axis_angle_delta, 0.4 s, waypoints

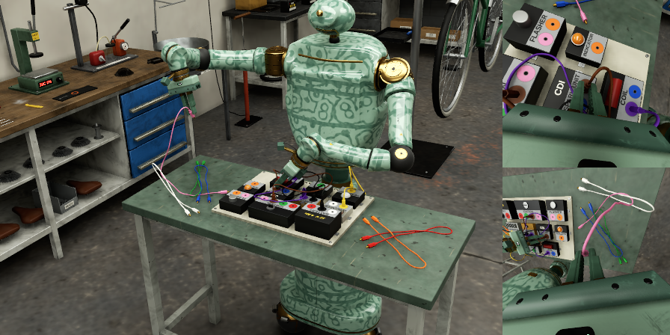R 427 -383 1172, 3 27 -96, 24 -94 -26, 11. L 363 -60 927, 8 -61 -79, -99 -12 -1, 10. Base. Camera 1938 888 1877, -75 -51 -43, -54 84 -5

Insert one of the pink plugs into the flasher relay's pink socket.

right position: 1.5 -1.3 7.8; rotation: 0.15 -0.92 0.36 17.8; gripper: 0.0
left position: -0.1 0.0 -1.2; rotation: 0.94 0.32 0.09 1.2; gripper: 0.0
base: 0.0 0.0 0.0
